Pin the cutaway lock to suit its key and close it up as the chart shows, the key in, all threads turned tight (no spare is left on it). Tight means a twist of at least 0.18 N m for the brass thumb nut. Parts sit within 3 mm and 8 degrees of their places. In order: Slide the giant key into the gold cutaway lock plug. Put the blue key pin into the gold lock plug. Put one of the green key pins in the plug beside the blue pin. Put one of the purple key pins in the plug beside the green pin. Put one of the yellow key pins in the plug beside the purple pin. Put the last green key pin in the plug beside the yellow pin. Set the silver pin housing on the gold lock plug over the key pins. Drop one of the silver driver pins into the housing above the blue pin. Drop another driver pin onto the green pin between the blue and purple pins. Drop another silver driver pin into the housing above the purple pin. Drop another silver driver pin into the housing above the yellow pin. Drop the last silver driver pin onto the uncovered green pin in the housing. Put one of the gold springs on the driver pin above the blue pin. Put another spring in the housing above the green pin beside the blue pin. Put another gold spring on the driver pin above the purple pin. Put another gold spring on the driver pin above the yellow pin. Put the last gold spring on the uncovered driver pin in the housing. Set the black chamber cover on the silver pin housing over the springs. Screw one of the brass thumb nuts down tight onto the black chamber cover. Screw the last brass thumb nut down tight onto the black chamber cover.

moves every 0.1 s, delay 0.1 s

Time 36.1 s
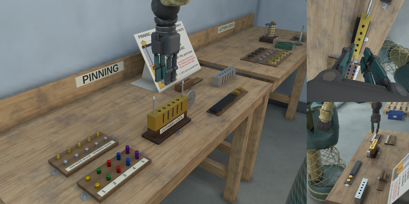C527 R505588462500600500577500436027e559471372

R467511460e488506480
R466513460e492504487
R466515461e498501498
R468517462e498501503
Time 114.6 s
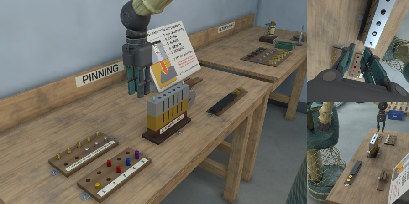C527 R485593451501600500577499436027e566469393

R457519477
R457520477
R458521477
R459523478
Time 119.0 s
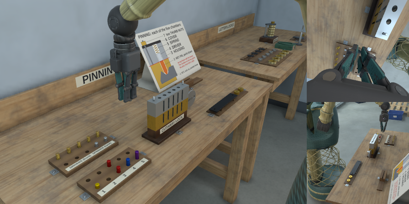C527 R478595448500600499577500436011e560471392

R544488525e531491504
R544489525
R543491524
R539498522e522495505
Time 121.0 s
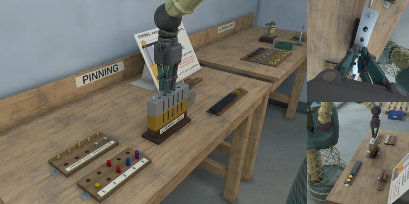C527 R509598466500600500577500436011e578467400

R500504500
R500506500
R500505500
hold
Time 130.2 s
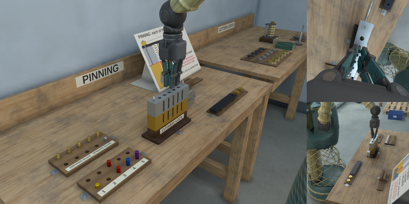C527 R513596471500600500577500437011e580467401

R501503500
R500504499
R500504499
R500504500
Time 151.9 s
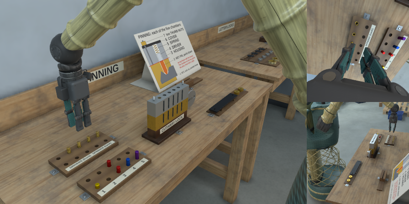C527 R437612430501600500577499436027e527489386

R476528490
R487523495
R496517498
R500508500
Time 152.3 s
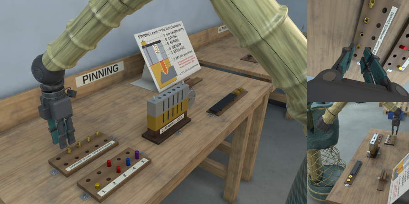C527 R426624425501600500577499436027e516498386

R500502499
R500500500
hold
R501501501500500500497
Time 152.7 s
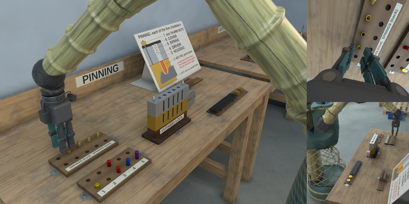C527 R426626425500600500577500436027e515499386

R501504501e497502497
R501509501e495504497
R501512500e495505500
R501511500e496504502
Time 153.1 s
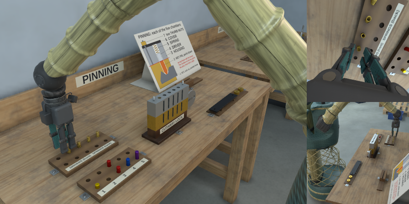C527 R426628425500600500577500436027e514500386

R500507500e497503502
R500504500501499500500e498502501
R500502499e499501500
R500501499500500500500e500501500
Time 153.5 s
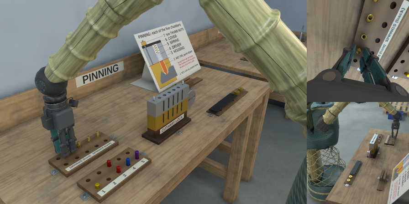C527 R426632425500600500577500436024e513501386

hold
hold
R500499500500500500484
hold
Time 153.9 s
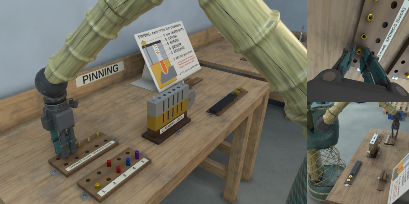C527 R426633425500600500577500436024e513502386

hold
hold
R500498500
R500488500
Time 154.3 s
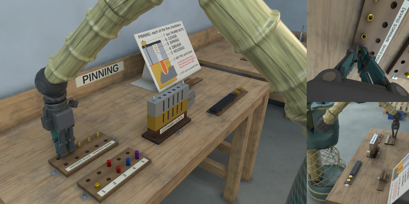C527 R426632425500600500577500436011e513502386

R500476500
R502465500
R505459502
R518461508e524478496
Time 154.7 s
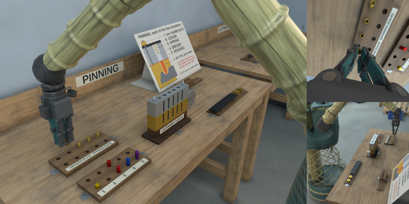C527 R427621426500600500577500436011e517497386

R533467514e530475499
R542473518e534474504
R545477520e535475506
R546479520e535477506
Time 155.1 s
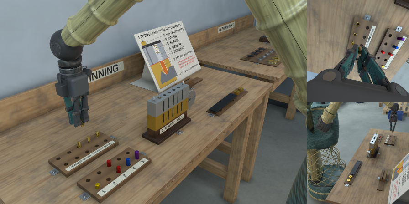C527 R441607432499600500577501436011e530487386

R547481520e536479506
R548482522e536481506
R548482522
R548483522
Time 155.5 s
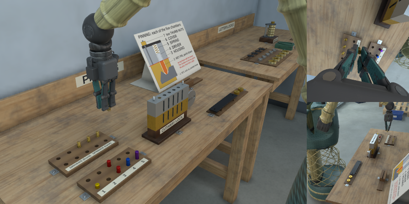C527 R462599442499600500577501436011e546477389

R548484521
R548484521
R548485522e535488502
R549488522e533490502
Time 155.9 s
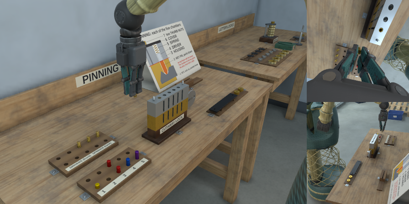C527 R483592451499600500577500436011e564470392

R548492521e532491504
R541499518
R531506514e513498503
R517512508e501501502
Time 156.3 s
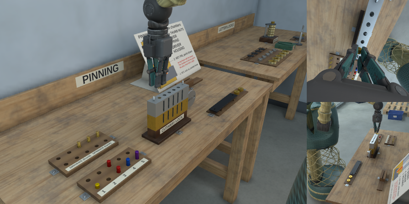C527 R502590460499600500577500437011e578466395

R505514502
R500509500
R500503500
hold
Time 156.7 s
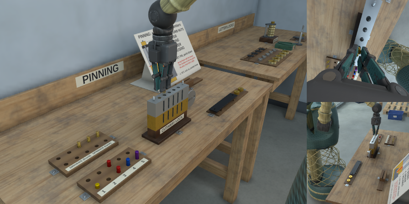C527 R505594461500600500577500436011e578466396

hold
hold
hold
R499499499
hold
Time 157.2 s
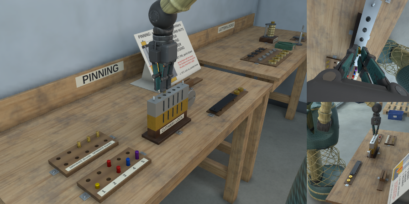C527 R505594461500600500577500436011e578466396

hold
hold
R500500500
R501502499
R502503499
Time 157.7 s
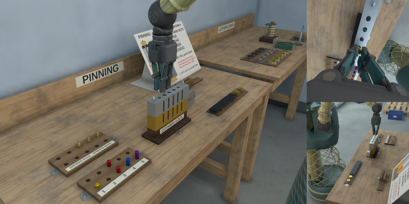C527 R505594461500600500577500436011e578466396

R501504500
R500504500
R500505499
R500505499
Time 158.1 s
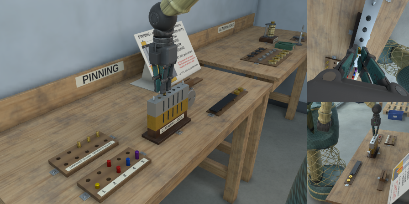C527 R505596461500600500577500436011e577467397

R500504500
R500505500
R500505499
R500505499
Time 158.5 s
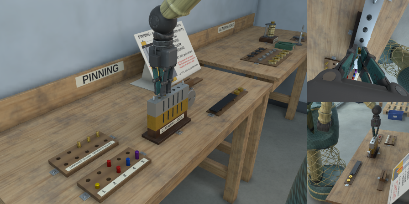C527 R505598461500600500577500436011e576467398

R500504500
R500504500
hold
hold
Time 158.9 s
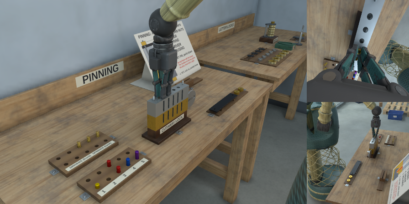C527 R505600461500600500577500436011e575467399

hold
hold
R500500500500500500509
hold
hold
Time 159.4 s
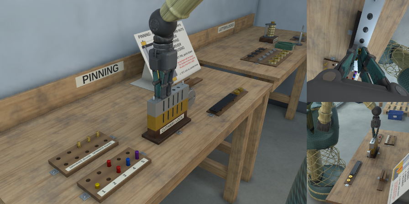C527 R505600461500600500577500436016e575467399

hold
R500498499
R500489499
R497480499500500500507
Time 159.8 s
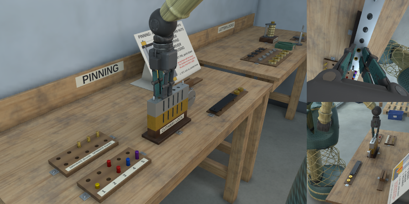C527 R505600461500600500577500436020e575467399

R486479494
R473484489e487501487
R460495485
R454505482
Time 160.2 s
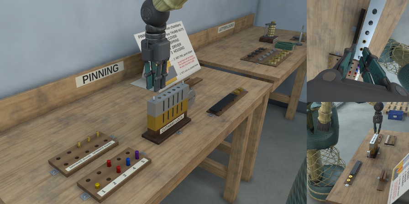C527 R499592459500600500577500437020e575467394

R453513482
R454516483
R453518482e462514497
R454520482e461516496
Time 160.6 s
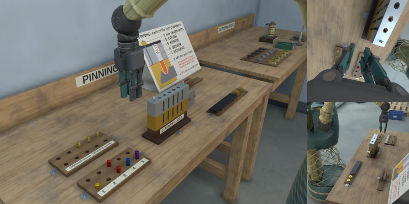C527 R476597450501600500577499436027e559472393

R454521482
R454521482
R455522483
R457523484
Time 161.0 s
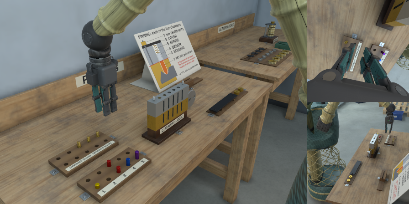C527 R456606442501600500577499436027e542479391

R458525484e465523496
R459527484
R465528486
R474528491
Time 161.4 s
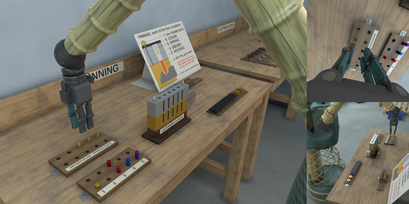C527 R438617434501600500577499436027e526490389

R486523495
R496516498
R500508500
R500502500
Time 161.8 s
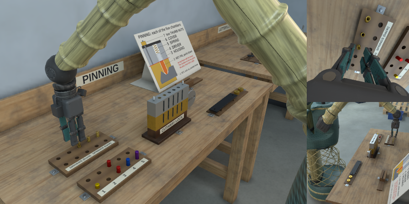C527 R432626432501600500577500436027e518497390

hold
R501500500
R501500500500500500497
R501504501
R501509500
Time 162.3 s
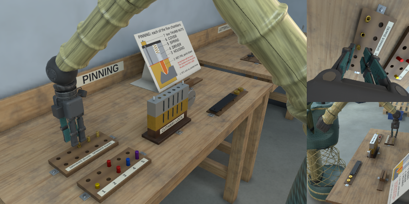C527 R432627433500600500577500436027e518497390

R500512500
R500511500
R500508500e496503498
R500504500
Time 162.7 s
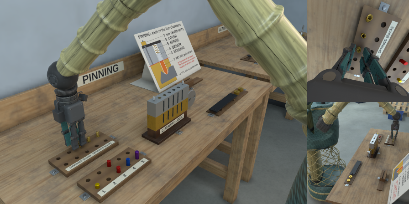C527 R432631433500600500577500436024e517499391

R500501499
hold
R501500500500500501484
hold
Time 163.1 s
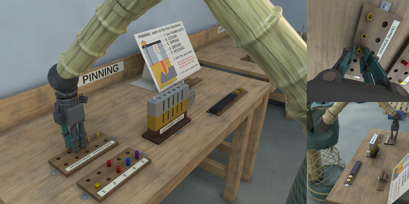C527 R432632433500600500577500436024e516499391

hold
hold
hold
hold
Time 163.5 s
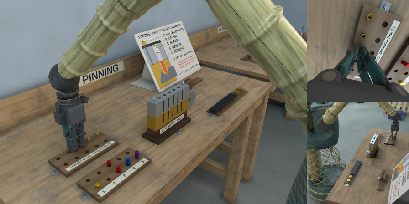C527 R433632433499600500577500436011e516499391

R500493500
R500483500
R501469500
R504457501
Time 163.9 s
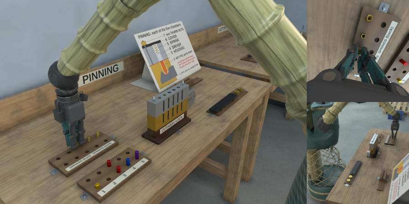C527 R433629433499600500577500436011e518497390

R513454505e524479492
R526460510
R536470515
R542477519
